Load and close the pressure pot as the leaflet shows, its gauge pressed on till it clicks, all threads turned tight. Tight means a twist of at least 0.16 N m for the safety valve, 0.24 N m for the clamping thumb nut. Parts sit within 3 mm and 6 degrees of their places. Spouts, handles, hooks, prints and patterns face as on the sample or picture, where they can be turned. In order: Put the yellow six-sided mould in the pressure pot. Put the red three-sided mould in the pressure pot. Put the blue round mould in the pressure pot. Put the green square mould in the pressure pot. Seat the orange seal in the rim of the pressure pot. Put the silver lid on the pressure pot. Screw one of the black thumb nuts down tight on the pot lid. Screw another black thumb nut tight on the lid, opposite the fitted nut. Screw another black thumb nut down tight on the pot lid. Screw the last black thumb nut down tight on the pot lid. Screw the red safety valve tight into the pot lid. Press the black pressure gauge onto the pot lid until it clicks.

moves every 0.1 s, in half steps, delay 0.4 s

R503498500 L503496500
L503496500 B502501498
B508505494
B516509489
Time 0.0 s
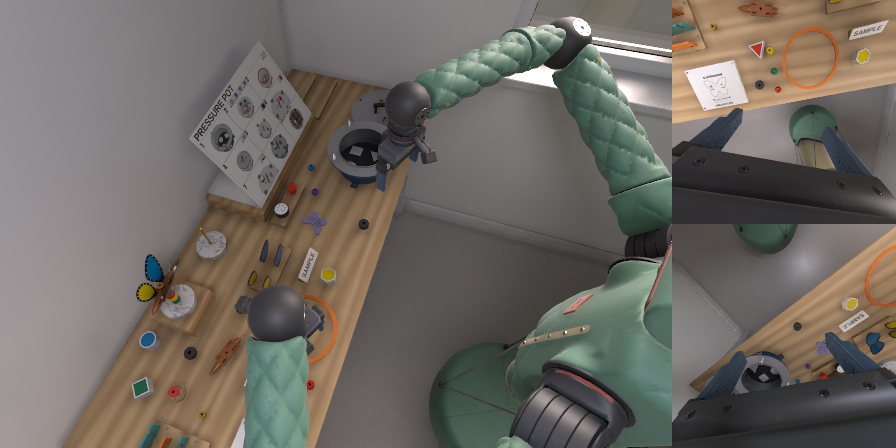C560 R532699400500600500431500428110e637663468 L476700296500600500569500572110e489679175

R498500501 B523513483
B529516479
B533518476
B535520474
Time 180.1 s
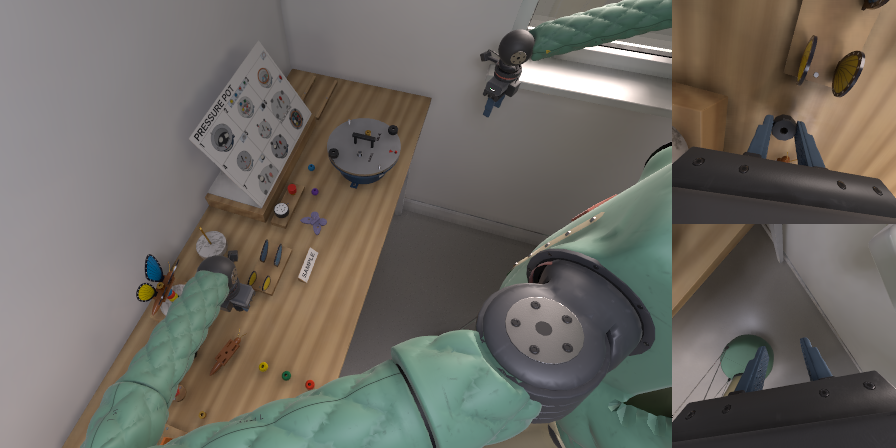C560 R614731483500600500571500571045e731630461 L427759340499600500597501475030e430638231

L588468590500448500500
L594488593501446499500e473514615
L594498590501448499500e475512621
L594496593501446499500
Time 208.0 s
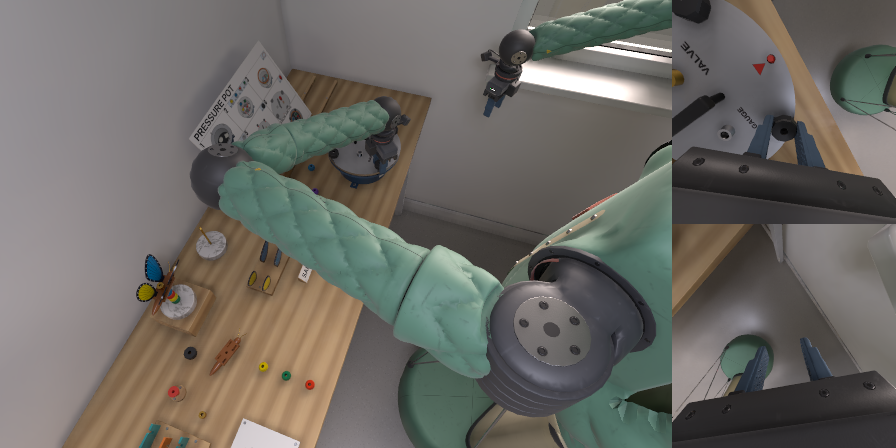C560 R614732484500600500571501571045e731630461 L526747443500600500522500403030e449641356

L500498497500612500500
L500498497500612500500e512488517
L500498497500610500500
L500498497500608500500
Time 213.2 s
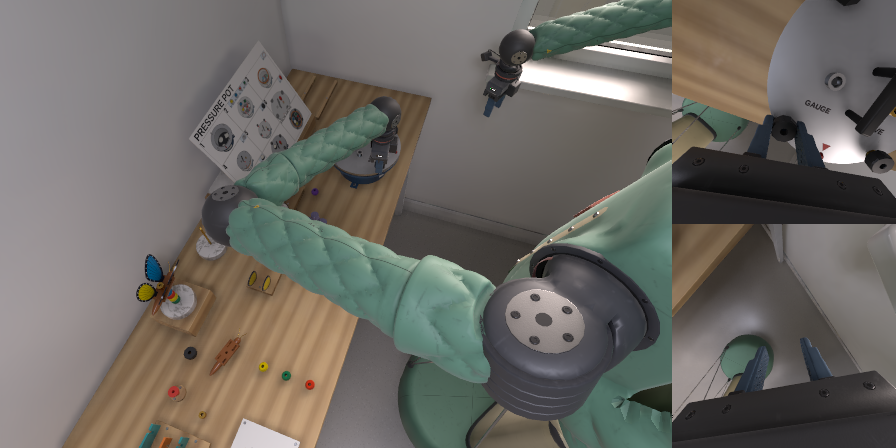C560 R614732484500600500571500571045e730629462 L526747443500600500525500597030e448662348

L500498497500610500500e506472520
L500498497500608500500
L500498497500608500500e507478518
L500498497500606500500
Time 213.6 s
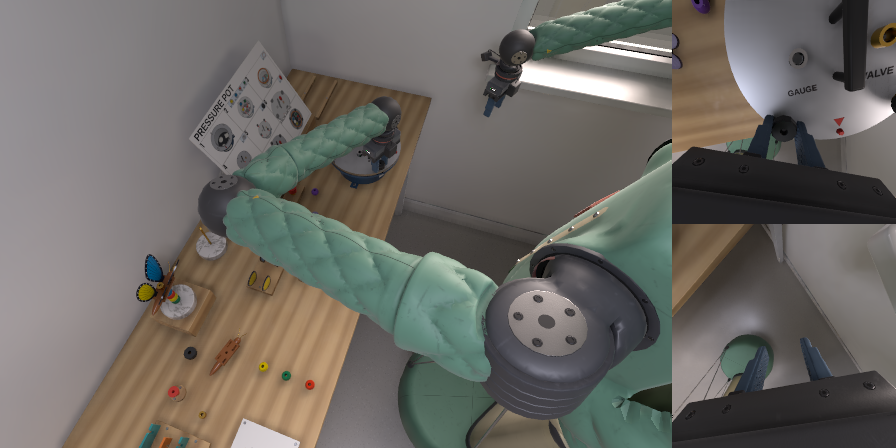C560 R614731484500600500571501571045e730629462 L526747443500600500585500553030e448656350

L500498497500610500500e509478520
L500498497500606500500
L500498497500610500500e507484515
L500498497500608500500
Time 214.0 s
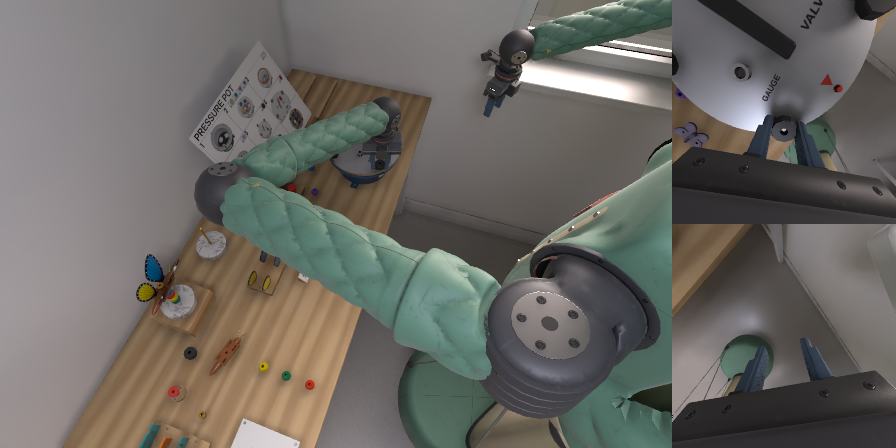C560 R614731484500600500571500571045e730629462 L526747443500600500597500477030e448650352

L500498497500608500500e510482518
L500498497500608500500
L500498497500610500500e512482520
L500498497500608500500
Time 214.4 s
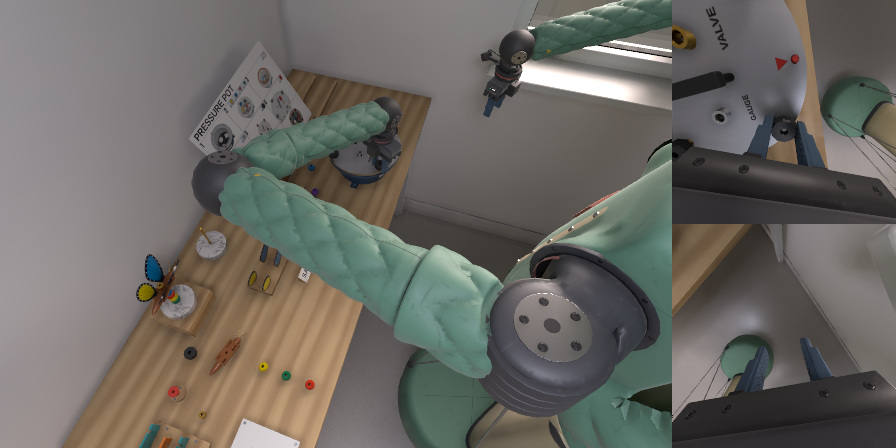C560 R614732484500600500571501571045e730629462 L526747443500600500553500415030e448645354

L500498497500610500500
L500498497500608500500e510488515
L500498497500608500500
L500498497500592500500
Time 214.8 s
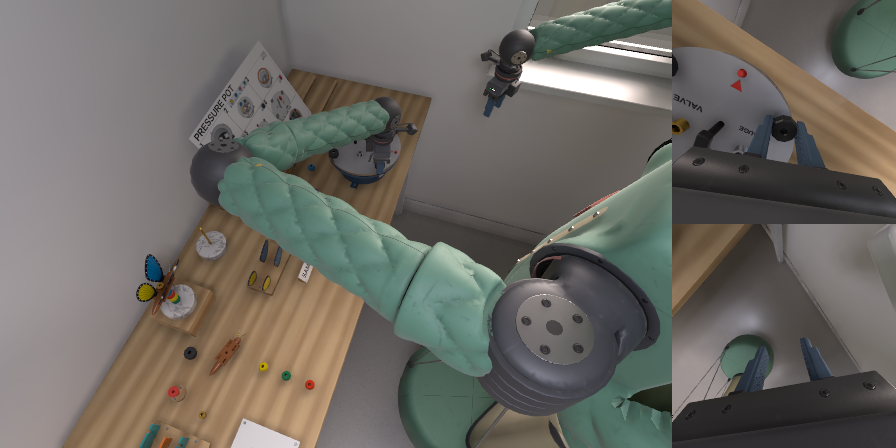C560 R614732484500600500571500571045e730629462 L526747443500600500477500403030e449640356

L500498497500564500500e509500511
L500498497500548500500
L500498497500544500500
L500498497500544500500
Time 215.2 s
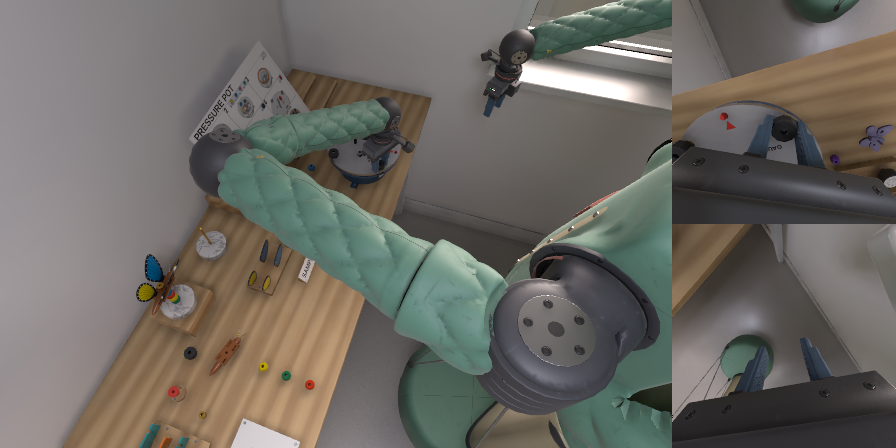C560 R614732484500600500571501571045e730629462 L526747443500600500417500445030e450637358

L500498497500544500500e509498511
L500498497500534500500
hold
L500498497501510501500
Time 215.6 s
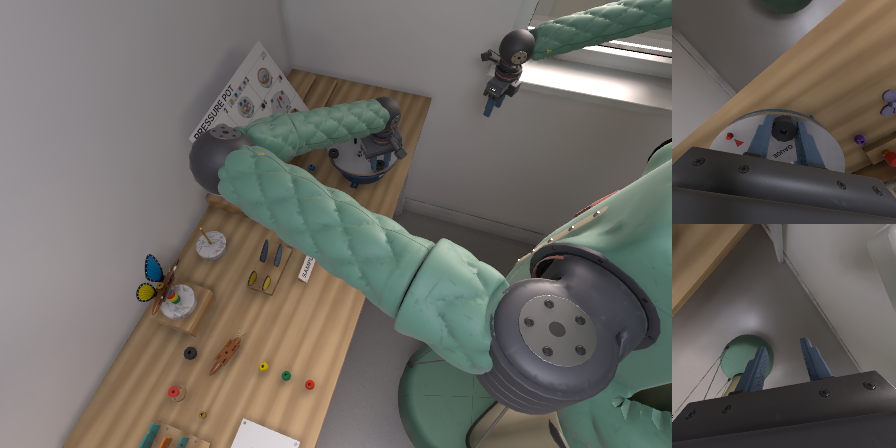C560 R614732484500600500571501571045e730629462 L526747443500600500404500473030e450636358

hold
L500498497500506500515
L500498497500506500500
hold
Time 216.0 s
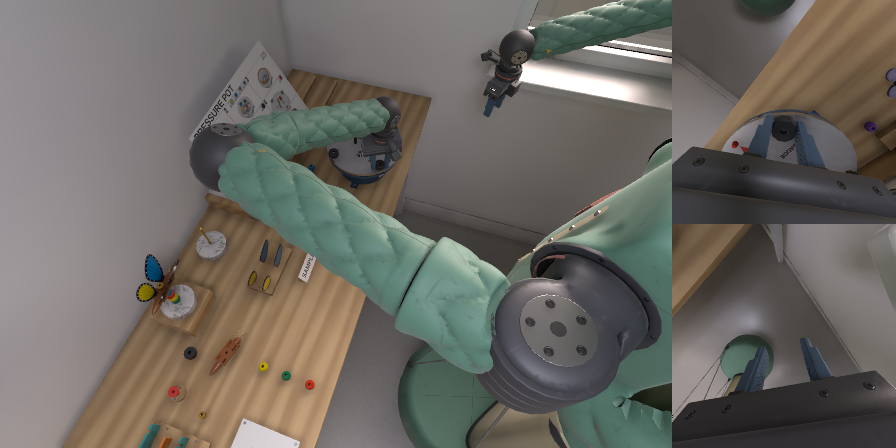C560 R614732484500600500571501571045e730629462 L526747443500600500401500485030e450634359

hold
hold
L500496497
hold
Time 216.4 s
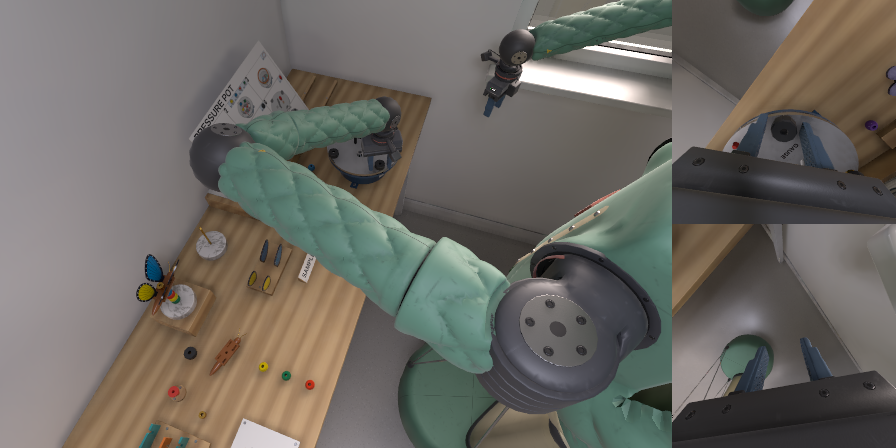C560 R614732484500600500571501571045e730629462 L526747443500600500401500487045e450635359

hold
L500494497
L500478497
L494462492
L470460465e478474474
L439470436
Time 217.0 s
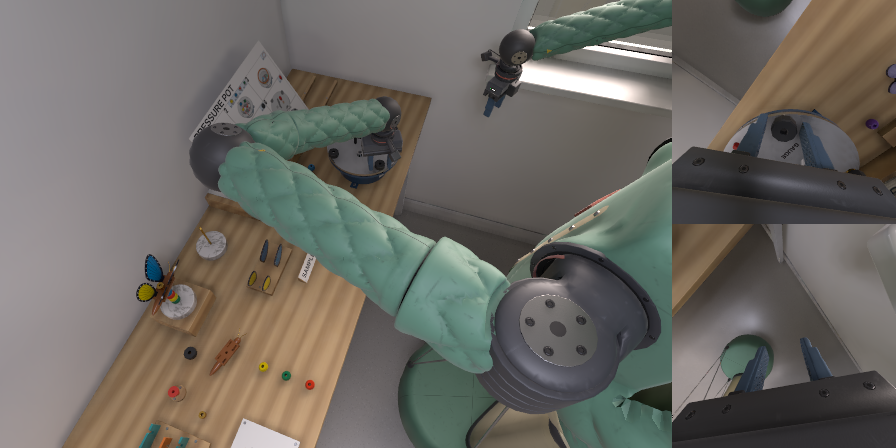C560 R614731484500600500571501571045e730629462 L526747443500600500401500488045e450634359

L418478415
L409484404500498500500e440486401
L406488401500482500500e446488398
L409490404500466500503e450492393
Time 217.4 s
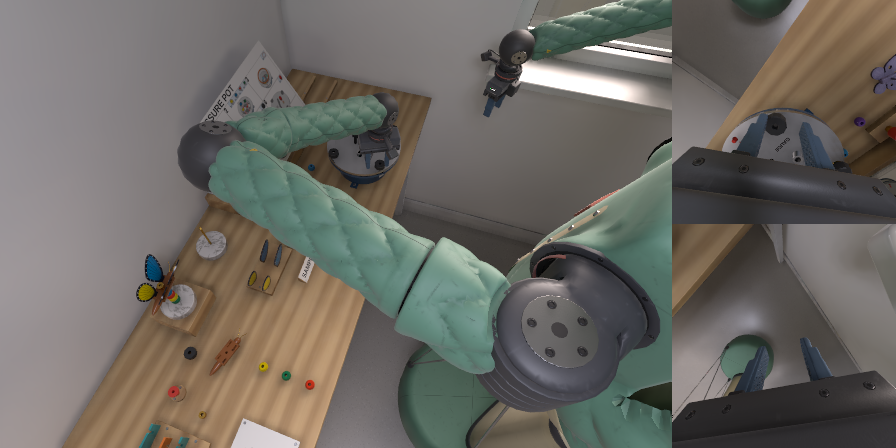C560 R614732484500600500571501571045e730629462 L520740437500600500401500488045e444629351

L409490404500452500500e455496388
L409490404500444500500e461500385
L409488404499438499500e467498382
L411486406499436499500
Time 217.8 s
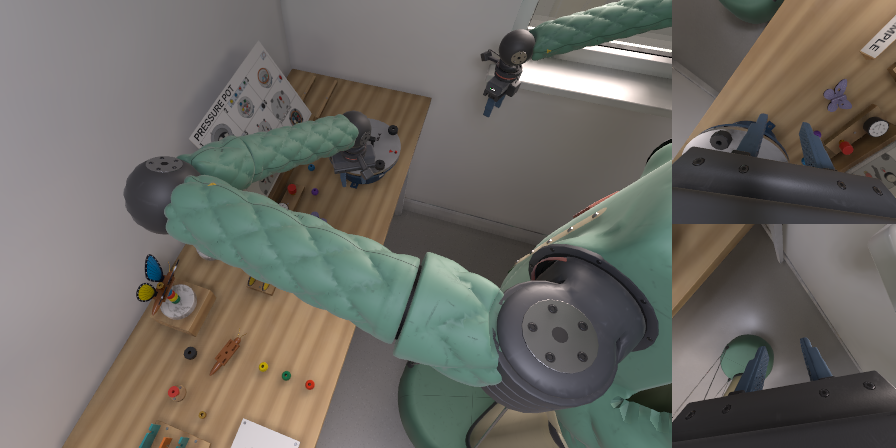C560 R614731483500600500571500571045e730629461 L501738417500600501403500476045e432625328

L408488403499432501500
L408490400499428501500
L411490405500424500500e494502380
L408488403500418500500e499500374
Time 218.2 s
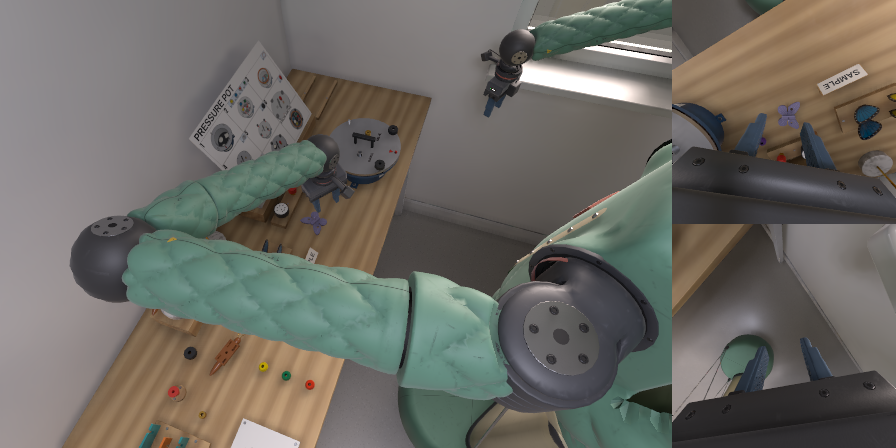C560 R614731484500600500571501571045e730629461 L482736398501600500422501437048e424623300

L411488405500416500500e506502384
L411488408500414500500
L406488404499410499500
L409490404499410499500
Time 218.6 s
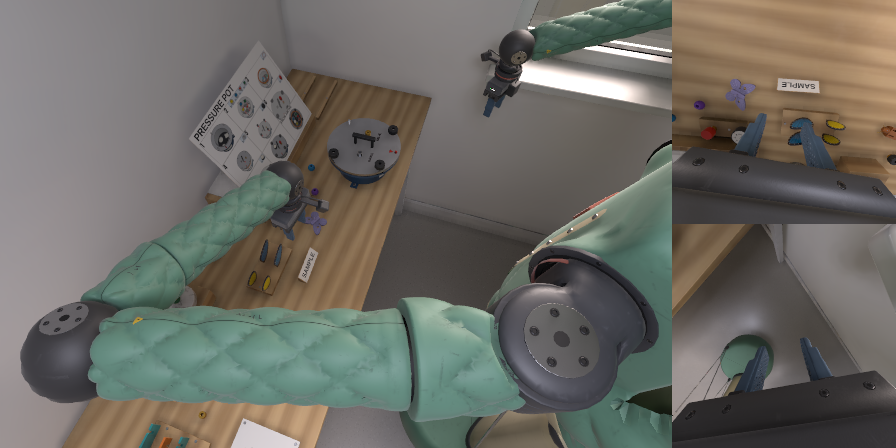C560 R614731483500600500571500571045e731629461 L462734377500600501469501405048e422624270

L408488403499410501500e525506396
L411488405499414501500e527502409
L411488406500416500500e529504415
L409490404500418500500e534506419
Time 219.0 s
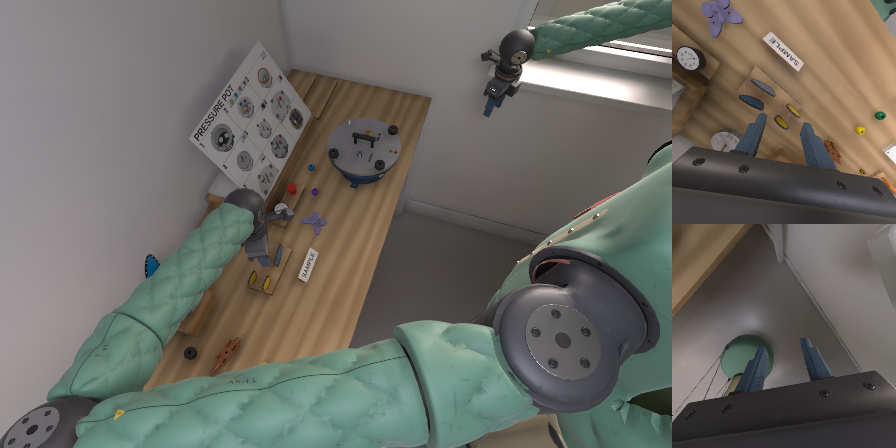C560 R614731483500600500571501571045e730629462 L443732357501600500533500406048e426626242

L409488404499420501500
L412488407499426501500
L412488410500432500500
L415494410500436500500
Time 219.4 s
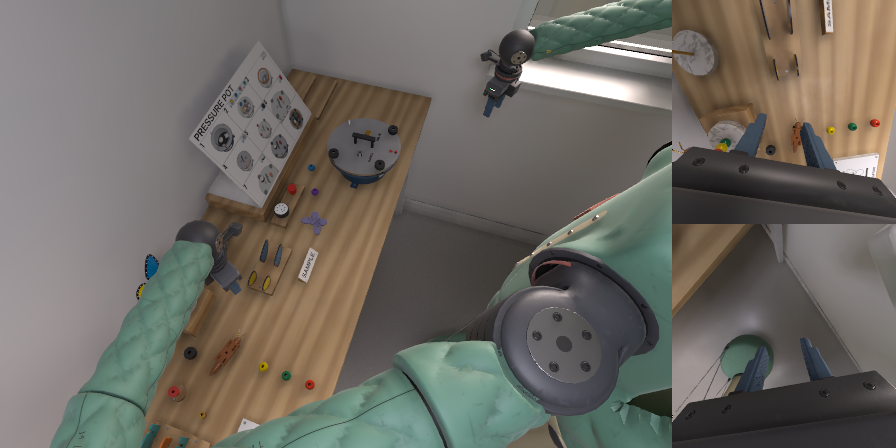C560 R614731483500600500571500571045e730629462 L423730337500600501582500443048e434627220

L425520419499438501500
L444556437499440501500
L465590464500452500500
L487612485500466500500
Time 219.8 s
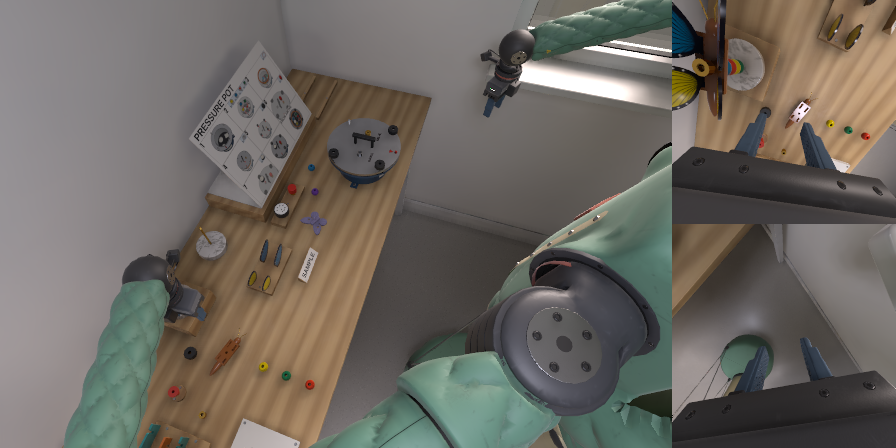C560 R614731483500600500571500571045e730629462 L404728318500600500600500492048e442628205

L499608499499484501500
L503590500
L504564499501500501500
L504542499501500501500
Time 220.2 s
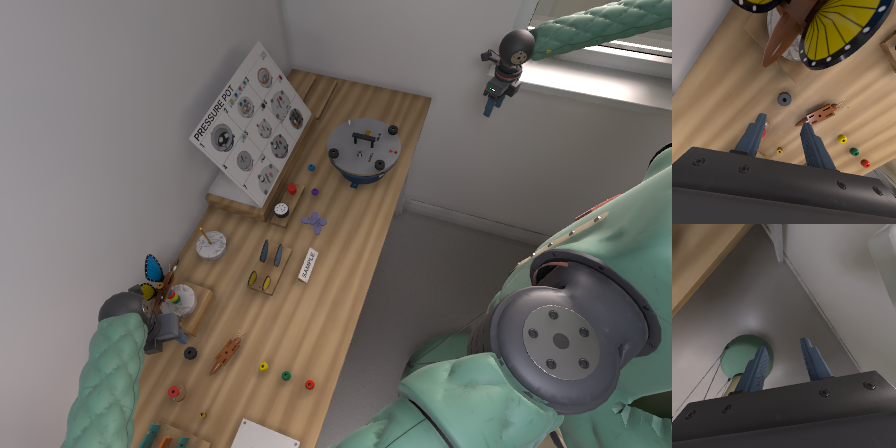C560 R614731483500600500571500571045e730629462 L395746309501600500596499527048e441630207

L503522497
L503510500
hold
L501498501
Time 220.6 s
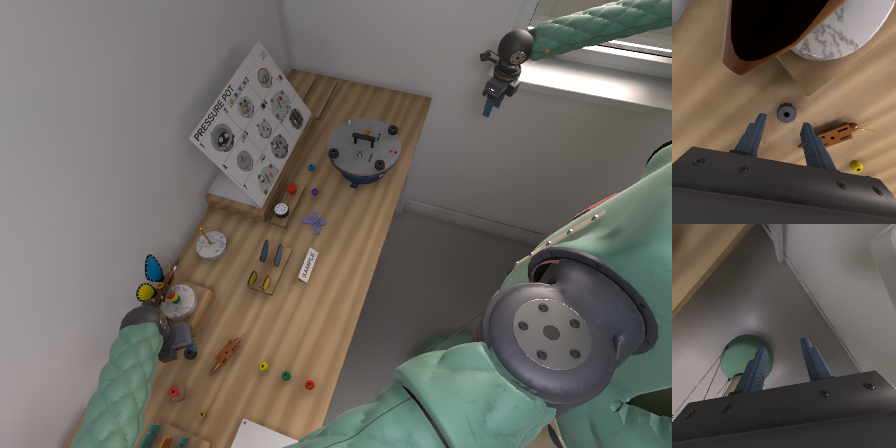C560 R614731483500600500571500571045e730629462 L395762309500600500595500530048e437633214

hold
hold
hold
hold
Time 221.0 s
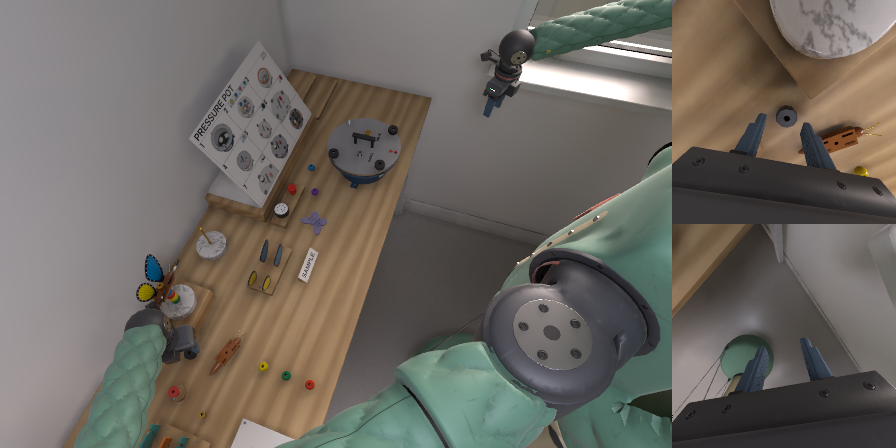C560 R614731483500600500571500571045e730629462 L395764309500600500596500529048e436633215

L504496501
hold
L504496501
hold
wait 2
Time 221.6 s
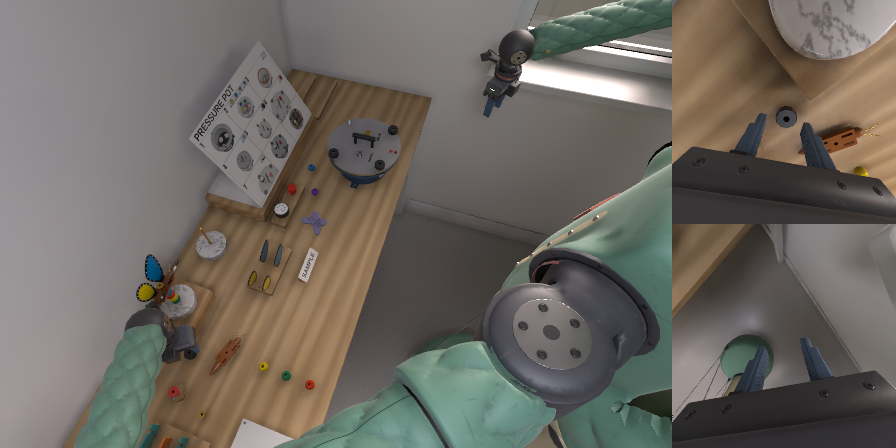C560 R614731483500600500571500571045e730629462 L395764309500600500596500529048e436633215

L504510501
L506524503
L504532504500502500500
L501528501e485508533
L503518500e488504527
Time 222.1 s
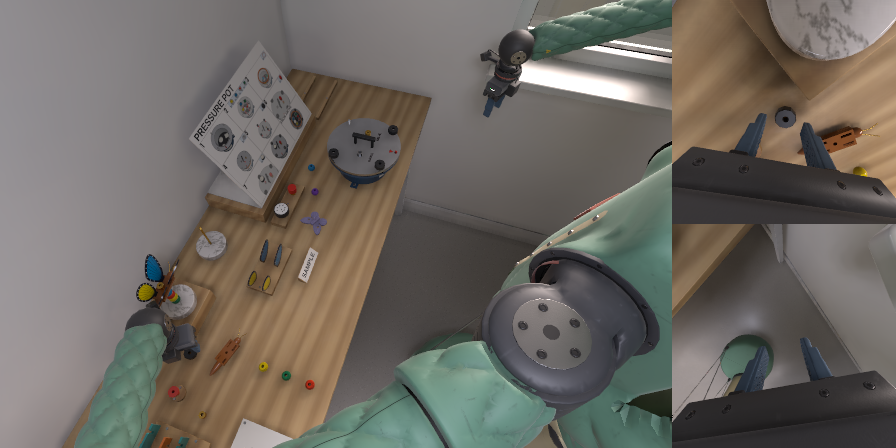C560 R614731483500600500571500571045e730629462 L396764309500600500596500529048e436633216

hold
hold
L501494499500500500460
L503496500500500500460
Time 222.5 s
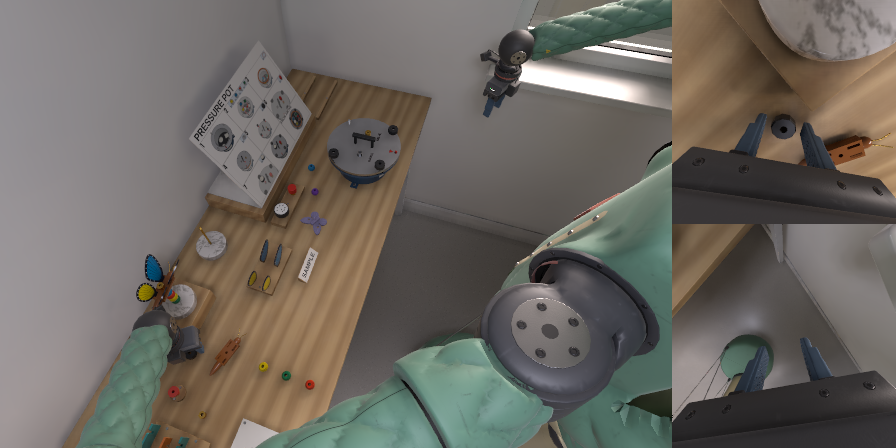C560 R614731483500600500571500571045e730629462 L396771310500600500596500529048e434635220

L503496500500500500460
hold
hold
L501496499500500500460
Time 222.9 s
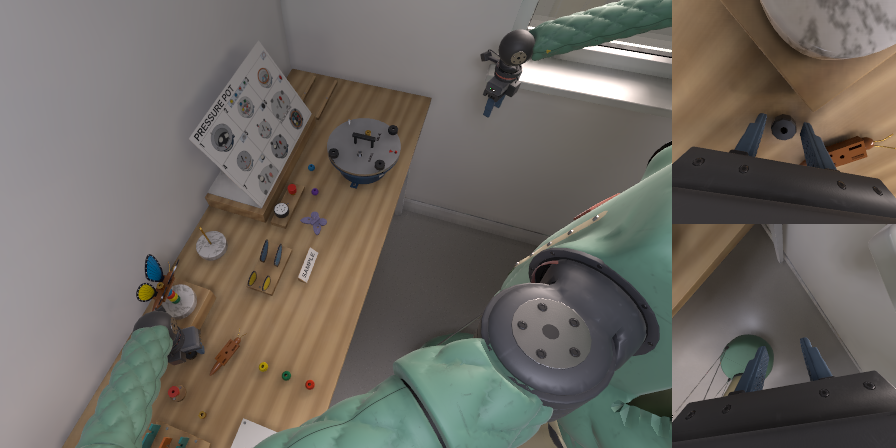C560 R614731483500600500571500571045e730629462 L396771310500600500596500529048e434635220

L501496499500500500490
L503496500501500501490
L503496500501500501490
hold
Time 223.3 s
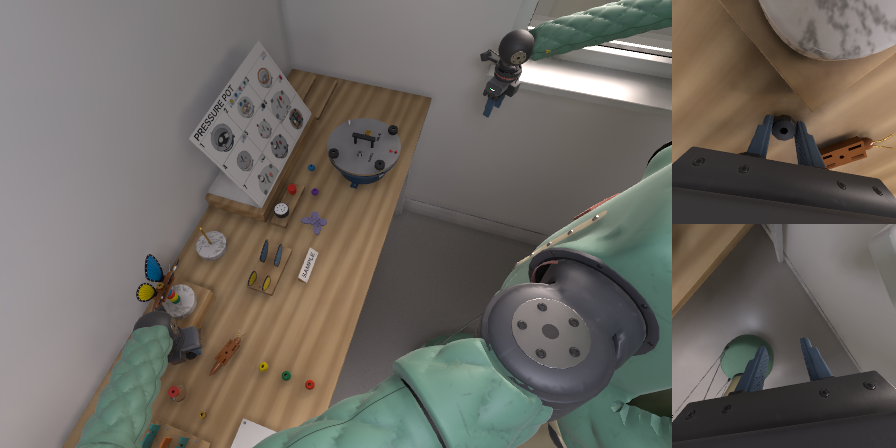C560 R614731483500600500571500571045e730629462 L396771310500600500596500529030e434635220

hold
hold
hold
L503476500
L503452500
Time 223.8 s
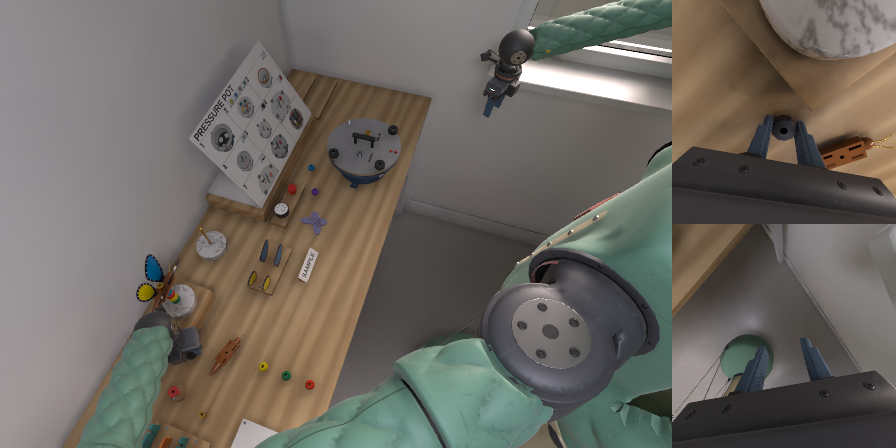C560 R614731483500600500571500571045e730629462 L396771310500600500596500529030e434635219

L501418499
L503392500500498500500
L506374503499488499500
L513374515499478499500
L532404550500474500500
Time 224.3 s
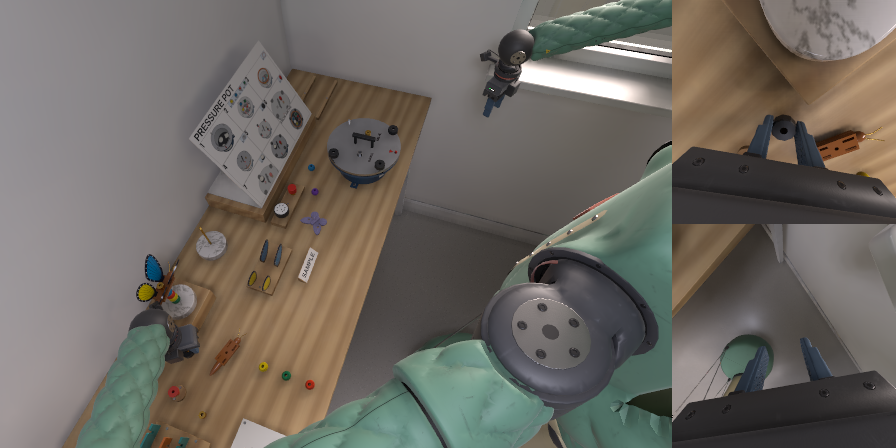C560 R614731483500600500571500571045e730629462 L396762310500600501596500529030e437633214

L553446584500474500500e468492550
L563478608499474499500
L567490615500474500500
L572498613500472500500
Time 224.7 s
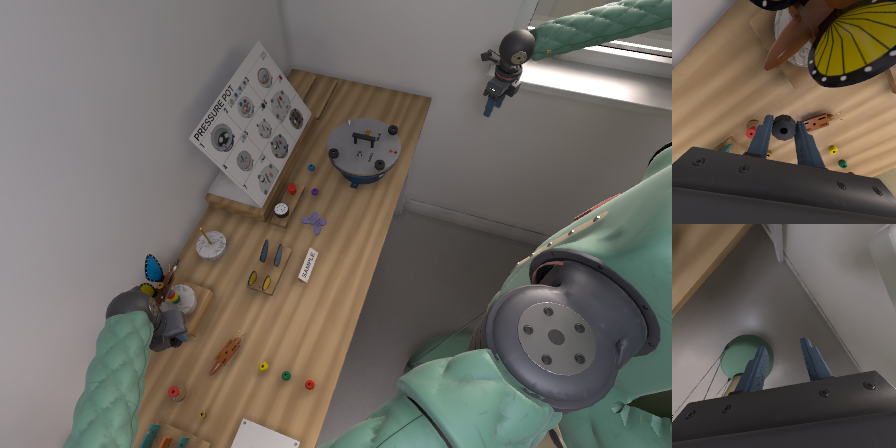C560 R614731483500600500571500571045e730629462 L399738314500600501591500541030e441630207

L573496612500470500500
L574494613500470500500e458500615
L571496610501470499500e463498622
L570496615503466500500e467498626
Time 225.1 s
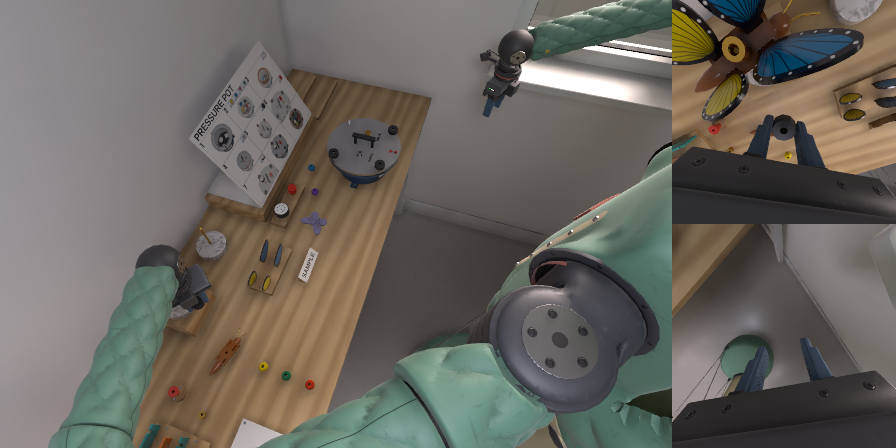C560 R614732484500600500571500571045e730629462 L412736338500600500581500558030e432629223

L569498613500464500500
L570496615500464500500
L570496615500464500500e486512633
L570498612503464500500e493512635
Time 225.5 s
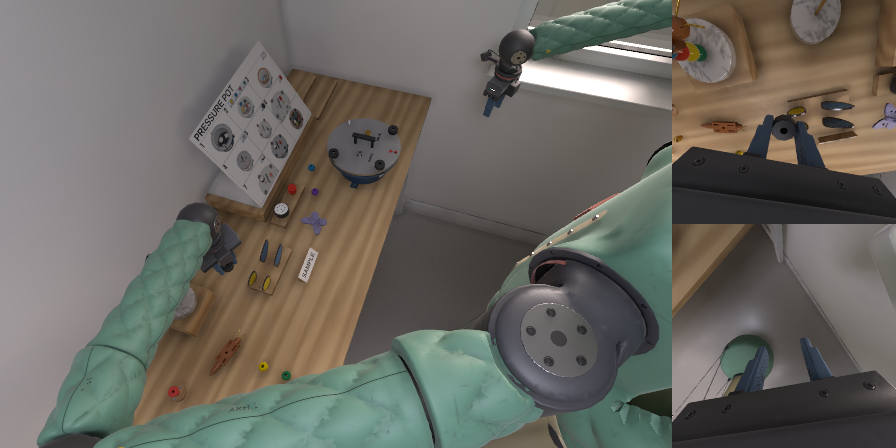C560 R614731483500600500571500571045e730629462 L427736362500600500566500576030e425629246

L570496615503462500500e498512637
L570498612500462500500e504514634
L570496615500462500500e511516636
L569496613501462501500e518518634
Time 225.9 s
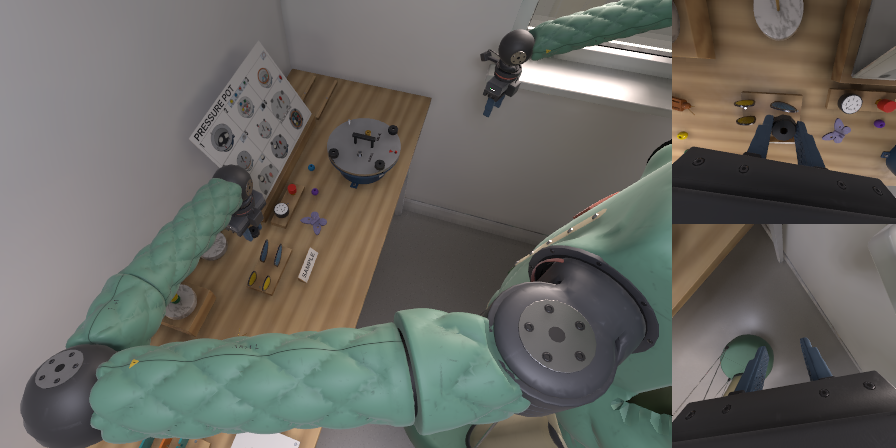C560 R614731484500600500571500571045e730628462 L442735387500600500543500590030e422630272

L567498612503464500500e525518632
L569498613503464500500e532520634
L567494612501466499500e538518628
L570496612500466500500e546524631
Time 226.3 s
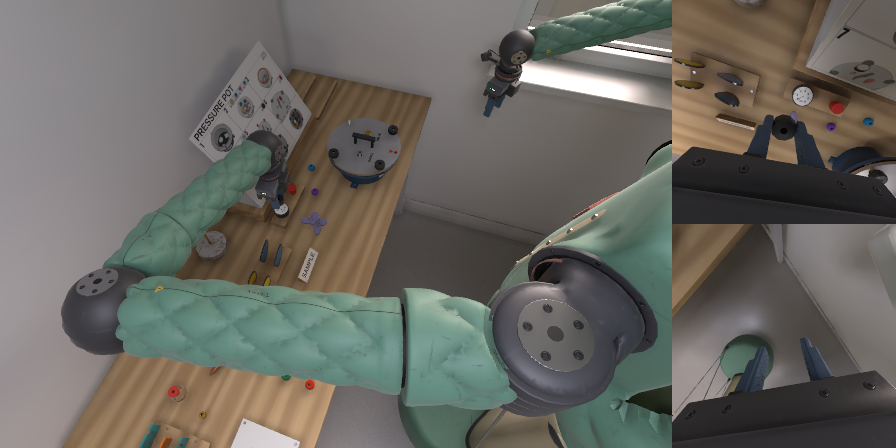C560 R614731484500600500571501571045e730629461 L456735411500600499517501599030e424632298

L569498610501468501500e552524628
L569498610501470501500e557522622
L567496612503472500500e566524625
L569496613503474500500e572526619
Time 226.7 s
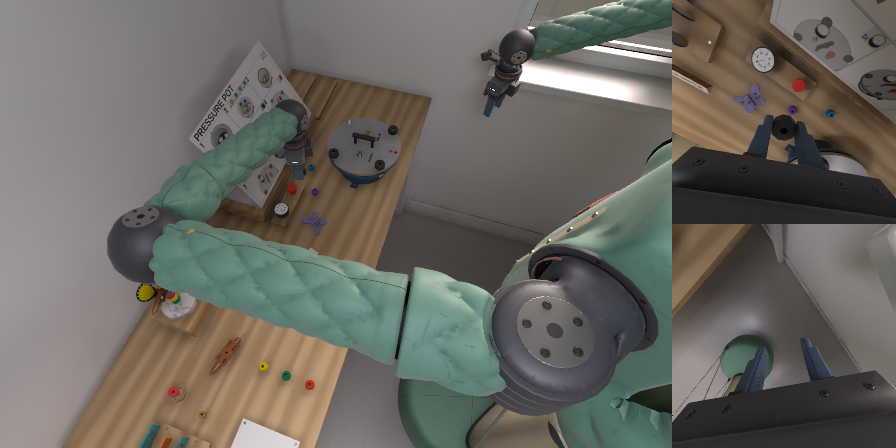C560 R614732484500600500571500571045e730629461 L471735436500600499491501600030e431635324

L567496612501474501500e579526615
L569496610500476500500e587526614
L566496608501478499500e591526607
L558498598503480500500e591528599
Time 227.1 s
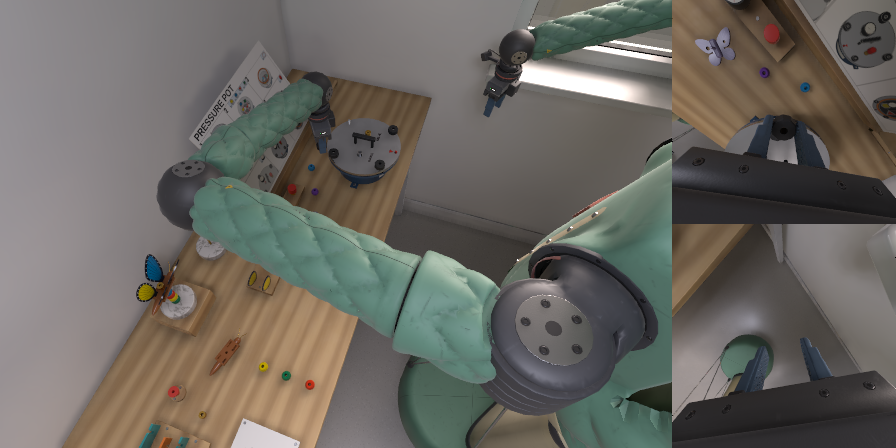C560 R614732484500600500571501571045e730629461 L485736461500600500470500596030e443638348

L548502580501482501500e585526582
L529510548501490501500
L513520521
L500520503
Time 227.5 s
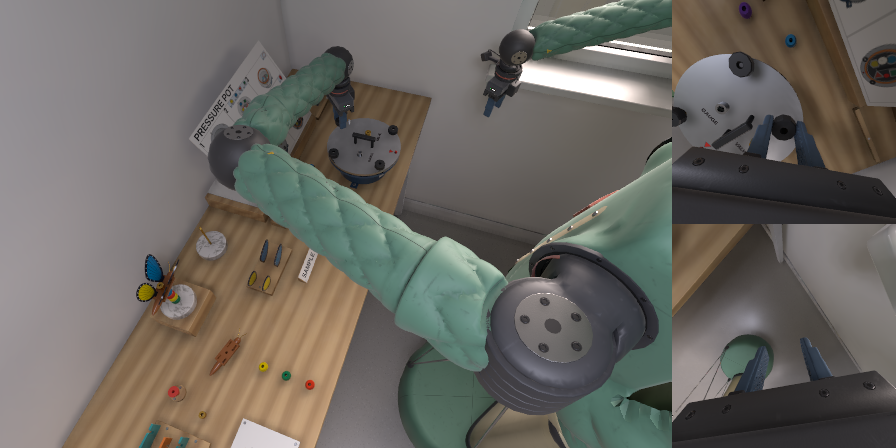C560 R614732484500600500571501571045e730629461 L500736484501600499455501589030e459642369

L499512499
L497504497
hold
hold
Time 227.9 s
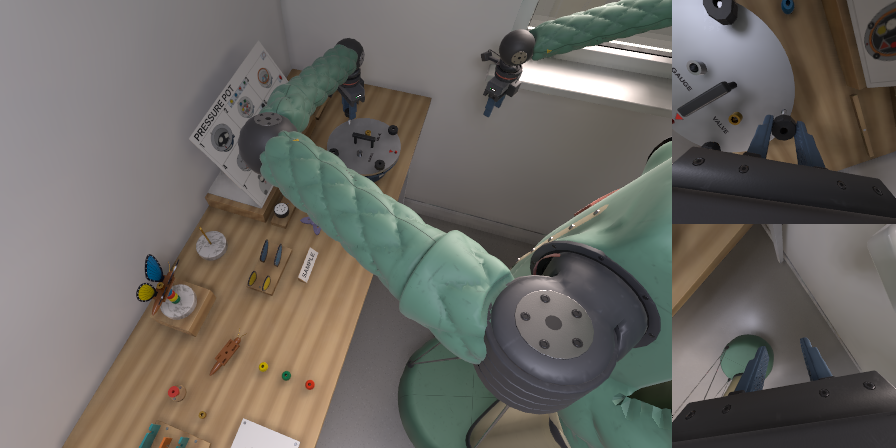C560 R614732484500600500571501571045e730629462 L504740491500600500451500587030e466645375

hold
hold
hold
L497496494
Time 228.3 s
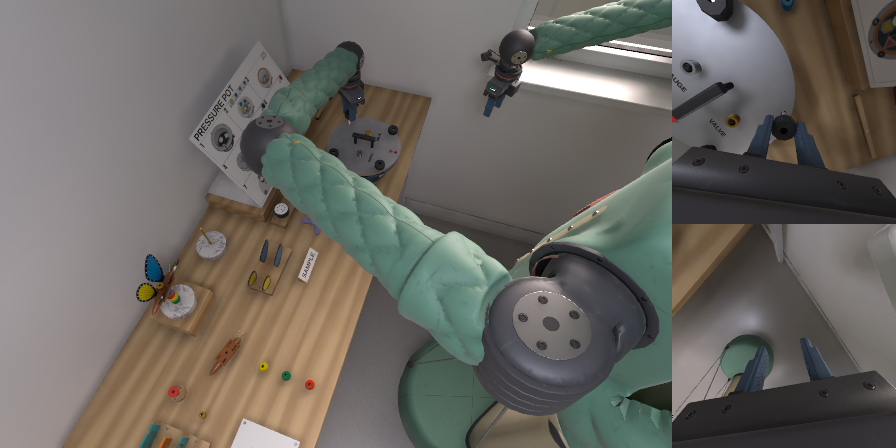C560 R614731484500600500571501571045e730629461 L504741491500600500451500587030e467646375

L496496493
hold
hold
hold
hold
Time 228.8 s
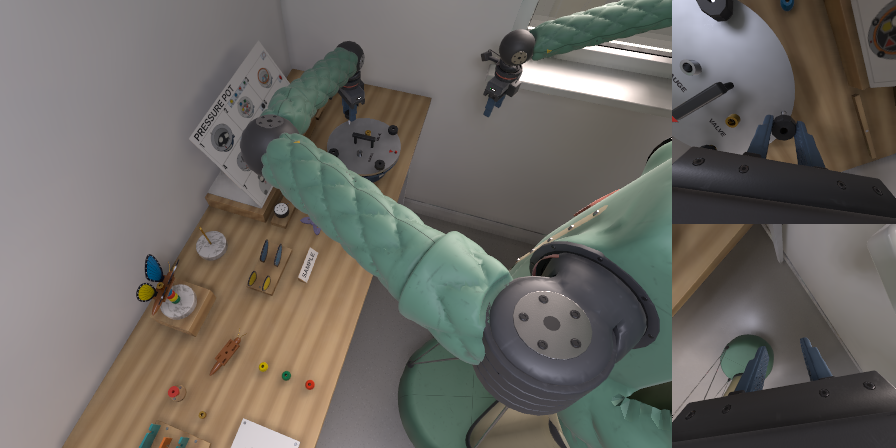C560 R614732484500600500571501571045e730629462 L503741491500600500451500587030e466646375

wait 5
L501496499
hold
hold
hold
L499498496
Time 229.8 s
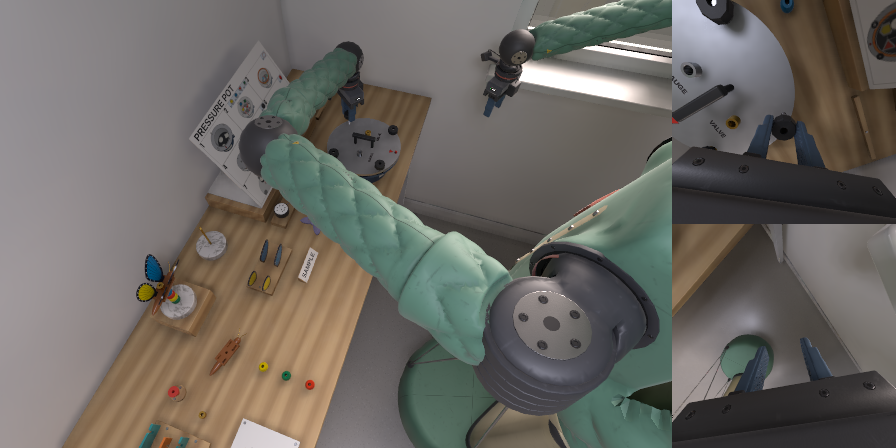C560 R614731484500600500571501571045e730629461 L503741491500600500451500587030e466646375

L499502496
L499506496
L499508496
L500508497
L500508497
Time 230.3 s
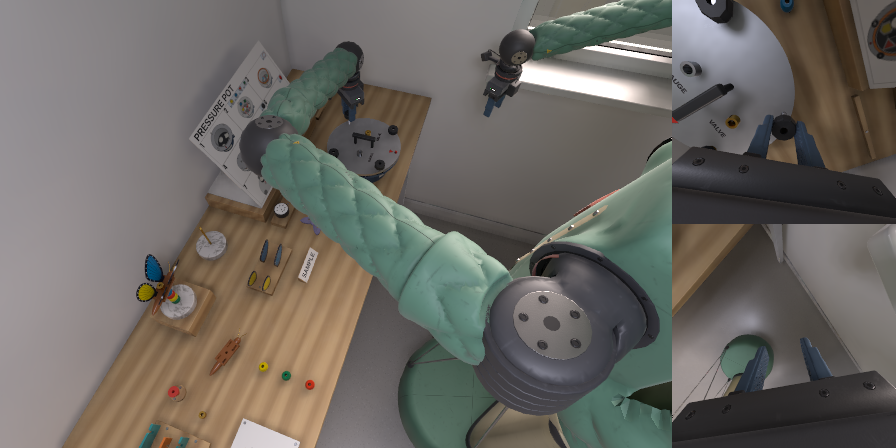C560 R614731484500600500571501571045e730629461 L503741491500600500451500587030e466646375

L500508497
L500508497
L500506497
hold
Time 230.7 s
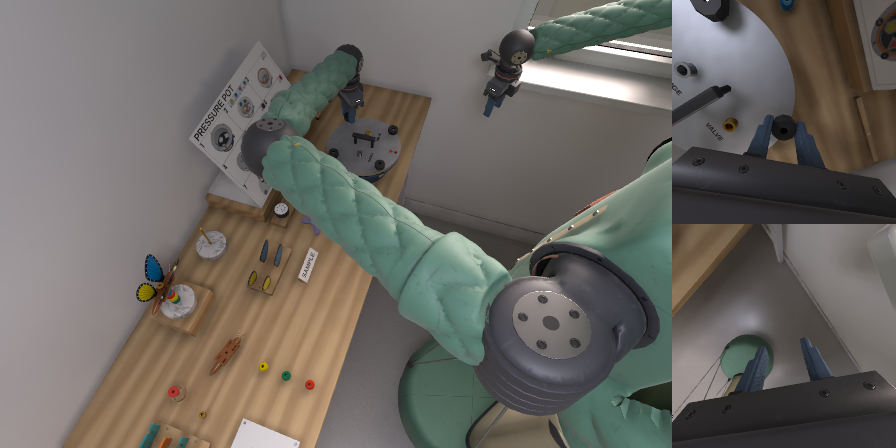C560 R614731484500600500571501571045e730629461 L503743491500600500451500587030e467648375

L500496497
hold
hold
hold
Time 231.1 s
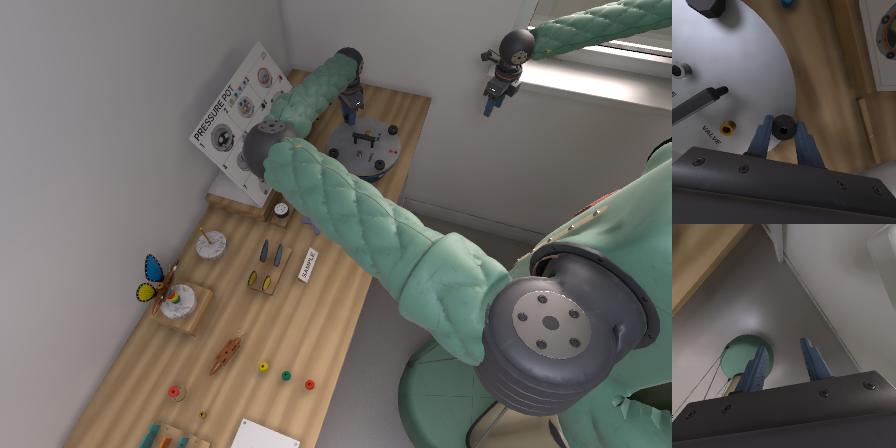C560 R614731484500600500571501571045e730629462 L503745491500600500451500587030e467649375

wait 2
L500496497500546500500
L500496497500590500500e517512511
L500498497500608500500
L500498497500610500500e520508517
L500498497500610500500
L500498497500612500500e520506517
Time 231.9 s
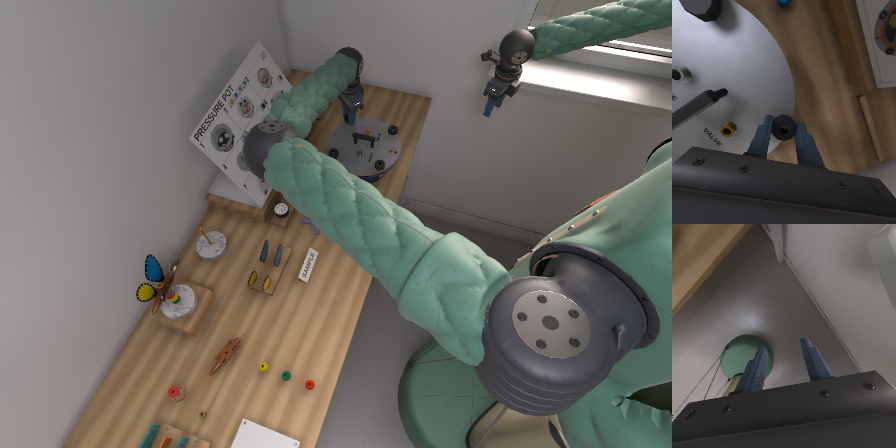C560 R614732484500600500571501571045e730629461 L503745491500600500471500596030e467649375

L500498497500610500500
L500498497500612500500
L500498497500612500500e519512512
L500498497500612500500
